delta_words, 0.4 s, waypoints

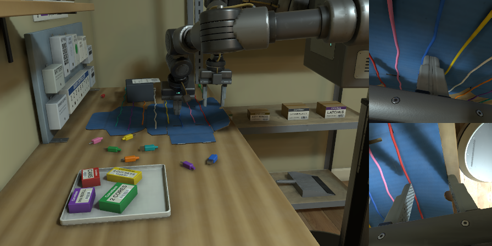R 98 333 1163, -4 100 0, 99 4 9, 53. L -34 353 1138, -6 89 46, -99 -2 -10, 0. Base. Camera 371, -1 33 94, 100 2 0

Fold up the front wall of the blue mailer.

R right 13 down 25 away 1 tipnear 1 tipleft 3 close 3 L down 11 tipnear 1 tipright 1 open 5 B500500500
